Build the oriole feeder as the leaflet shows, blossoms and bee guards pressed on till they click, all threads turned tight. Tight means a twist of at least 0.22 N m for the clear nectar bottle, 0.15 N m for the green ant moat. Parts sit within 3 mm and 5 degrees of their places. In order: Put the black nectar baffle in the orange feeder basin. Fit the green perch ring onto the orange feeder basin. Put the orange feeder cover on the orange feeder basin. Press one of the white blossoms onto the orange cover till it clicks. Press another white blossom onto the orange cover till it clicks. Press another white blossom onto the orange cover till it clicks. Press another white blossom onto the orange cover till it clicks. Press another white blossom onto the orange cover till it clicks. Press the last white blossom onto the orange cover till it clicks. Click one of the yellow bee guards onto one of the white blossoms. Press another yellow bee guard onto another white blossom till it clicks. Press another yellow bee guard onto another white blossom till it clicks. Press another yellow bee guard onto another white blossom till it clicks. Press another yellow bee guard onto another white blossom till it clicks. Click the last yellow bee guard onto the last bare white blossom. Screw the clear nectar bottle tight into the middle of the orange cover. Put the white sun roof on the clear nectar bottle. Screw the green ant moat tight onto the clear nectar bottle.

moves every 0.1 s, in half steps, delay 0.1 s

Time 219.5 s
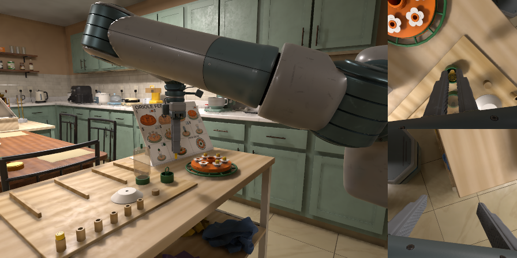C509 R606543521479597490455500589097e698491497 L485558453500600499524499403015e460477373

L575522625e570518633
L570524619e573520622
L561524605
L550524584
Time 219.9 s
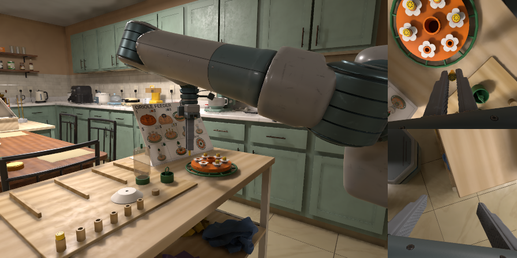C509 R606543521479597490455500589097e698491497 L497562473500600499524499403015e471479394

L536524561
L523520537
L512514519
hold
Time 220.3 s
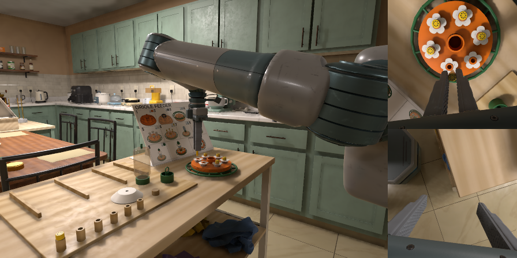C509 R606543521479597490455500589097e698491497 L504566485500600499524499403015e478483405

hold
hold
hold
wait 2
L498498496
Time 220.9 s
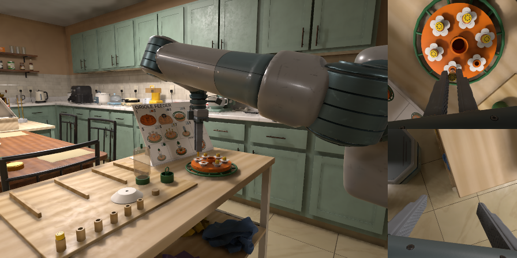C509 R606543521479597490455500589097e698491497 L505567487500600500524500403015e479483406

L497498494
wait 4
L500500497
L500502497
L500506497
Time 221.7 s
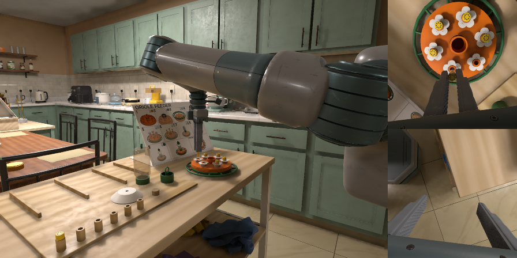C509 R606543521479597490455500589097e698491497 L504567486500600500524500403015e479483406

L503510497
L503512497
L500512497
L500508497
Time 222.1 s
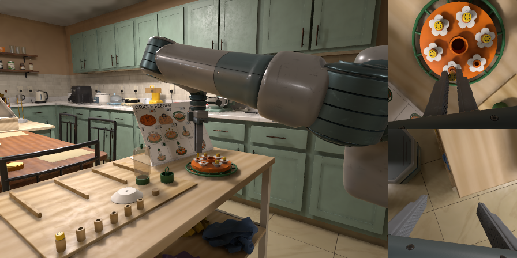C509 R606543521479597490455500589097e698491497 L505568486500600500524500403015e479484406

hold
hold
hold
L500508497
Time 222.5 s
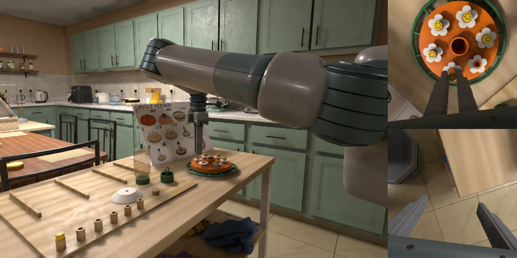C509 R606543521479597490455500589097e698491497 L505570486500600500524500403015e479485407

L500518497
L500524497
L500524497
L500516497
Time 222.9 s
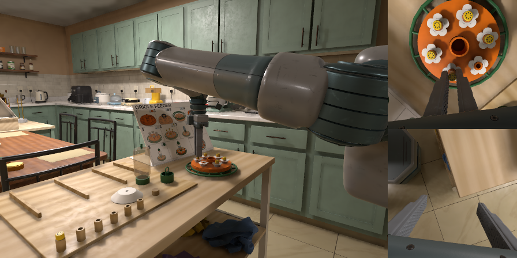C509 R606543521479597490455500589097e698491497 L505572486500600500524500403015e479486407

L500510497500500500513
hold
hold
hold
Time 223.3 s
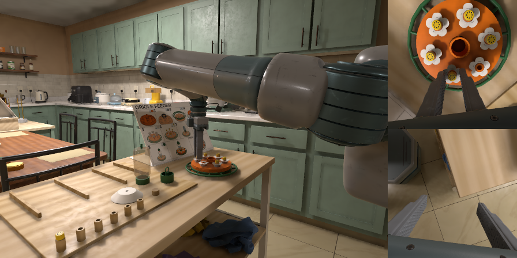C509 R606543521479597490455500589097e698491497 L505574486500600500524500403028e479487407

hold
L498482496
L500468494
L504468481
L507482469
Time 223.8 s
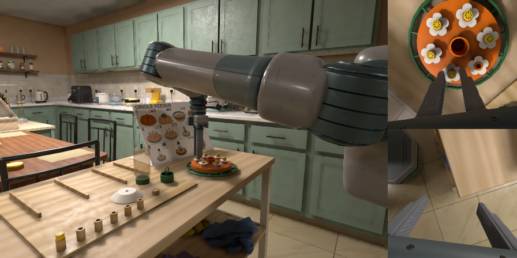C509 R606543521479597490455500589097e698491497 L505572486500600500524500403028e479487407

L507500469
L503512479
L501520490
L501522496
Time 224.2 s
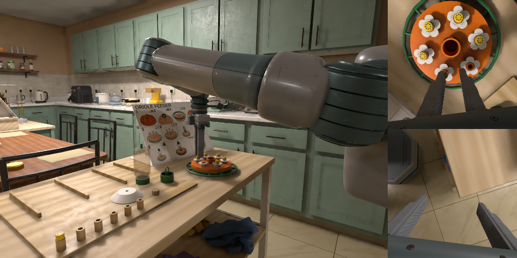C509 R606543521479597490455500589097e698491497 L506572482500600500524500403028e477485404

L500518497
L500522497
L500524497
hold
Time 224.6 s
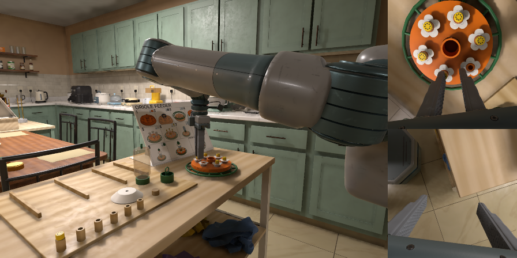C509 R607542520479597490455500589097e698491497 L506572482499600501524501403027e476486404

L500504497e504500504
L500486497e506490503
L500482497
hold
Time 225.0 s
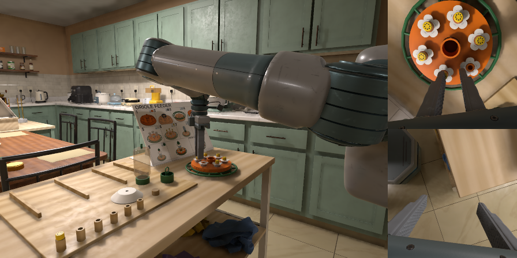C509 R606543521479597490455500589097e698491497 L506572482500600500524500403028e476485404

hold
hold
hold
hold
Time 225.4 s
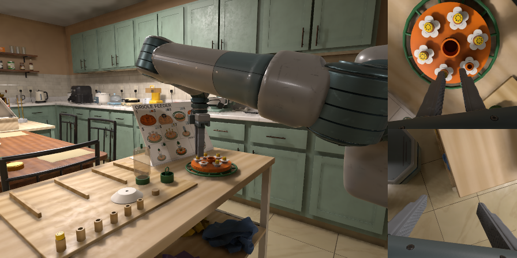C509 R606543521479597490455500589097e698491497 L506571482500600500524500403028e477484404

L500494497
L498486496
L497472492
L491462483
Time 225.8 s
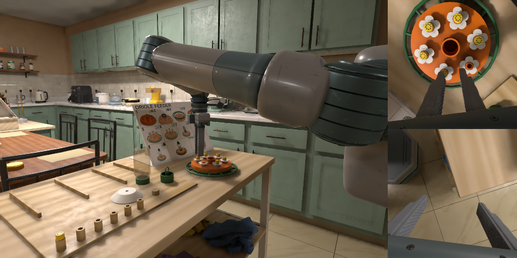C509 R606543521479597490455500589097e698491497 L506570482500600500524500403028e477484404

L482452467500502500500
L470446450
L455448425500504500500
L441454405501506499500
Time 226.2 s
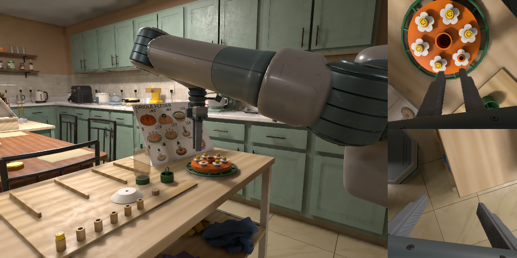C509 R606543521479597490455500589097e698491497 L503562477500600500523500403028e474480399

L431464387e439478389
L425472375500506500500
L424482370500506500500
L423490368499506501500
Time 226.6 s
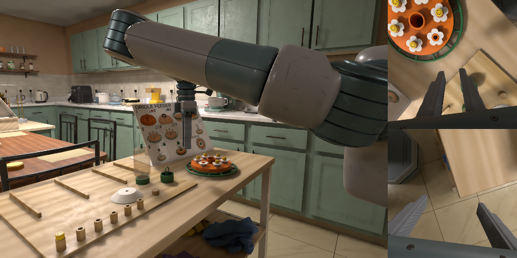C509 R606543521479597490455500589097e698491497 L491557460500600501520501402028e464476382

L421496367497506500500
L420498369497506500500e458516369
L420500369499506499500e465518364
L421502367499506499500
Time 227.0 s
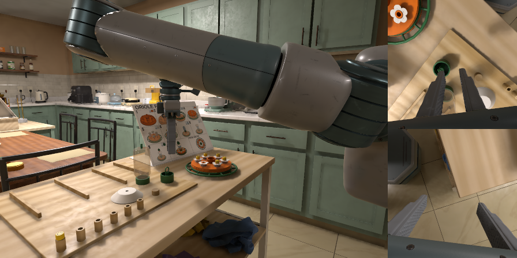C509 R606543521479597490455500589097e698491497 L479556439500600501516501401028e456477360

L421504367499506499500
L423508368499506501500
L422512370499506501500
L423518368499506501500e498548370
